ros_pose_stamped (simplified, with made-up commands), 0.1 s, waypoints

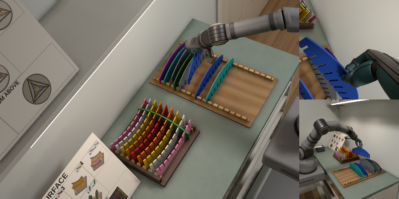R 561 -26 237, 5 -31 -95, 98 19 -1, 0, tips 12 32 104, 17 44 105, 4 45 105. Base. Camera 9 821 1453, 40 -39 -83, -82 -55 -14
pose: {position: {x: 0.5608, y: -0.0255, z: 0.2367}, orientation: {x: 0.626, y: 0.763, z: -0.106, w: 0.122}}
gripper: {position: 0.0000}
thumb: {thumb_x: 0.0123, thumb_y: 0.0325, thumb_z: 0.1037}
index: {index_x: 0.0173, index_y: 0.0443, index_z: 0.1052}
middle: {middle_x: 0.0037, middle_y: 0.0450, middle_z: 0.1046}
base: {forward: 0.0000, left: 0.0000, turn_left: 0.000}

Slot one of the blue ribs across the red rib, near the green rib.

pose: {position: {x: 0.5614, y: 0.0434, z: 0.2351}, orientation: {x: 0.500, y: 0.851, z: -0.082, w: 0.138}}
gripper: {position: 0.0001}
thumb: {thumb_x: 0.0144, thumb_y: 0.0433, thumb_z: 0.0993}
index: {index_x: 0.0168, index_y: 0.0366, index_z: 0.1022}
middle: {middle_x: 0.0039, middle_y: 0.0414, middle_z: 0.1029}
base: {forward: 0.0000, left: -0.0002, turn_left: 0.000}
